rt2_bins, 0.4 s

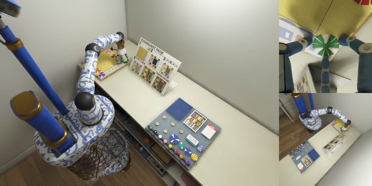R 590 329 34, 1 0 -100, 100 -1 1, 61, tips 0 -39 146, 33 19 146, -33 19 146. Base. Camera -65 -592 983, 42 45 -79, 73 -69 0

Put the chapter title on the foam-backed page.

0 128 128 132 128 128 128 143 128 128 128 128 128 128 129 128 128 128 128 128
